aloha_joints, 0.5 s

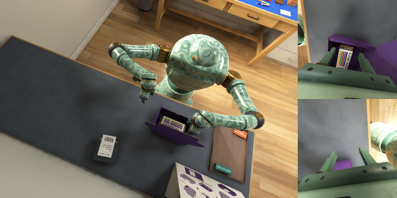R joints 140 56 -91 121 157 -123 20, 470 -231 920, 0 2 -100, -100 1 0, 70. L joints 131 26 -89 97 148 -119 22, 547 89 904, 0 0 -100, 100 -1 0, 71. Torso joints 102. Base. Camera 848 -161 1780, -39 -5 -92, -36 93 10
[2.291, 0.454, -1.556, 1.697, 2.590, -2.081, 0.386, 0.64, 2.435, 0.972, -1.589, 2.106, 2.744, -2.151, 0.355, 0.64, 0.102, 0.000, 0.000, 0.000]

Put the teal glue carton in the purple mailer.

[2.257, 0.837, -1.529, 1.748, 2.626, -2.253, 0.177, 0.64, 2.438, 0.970, -1.590, 2.105, 2.747, -2.153, 0.356, 0.64, 0.101, 0.000, 0.000, 0.000]
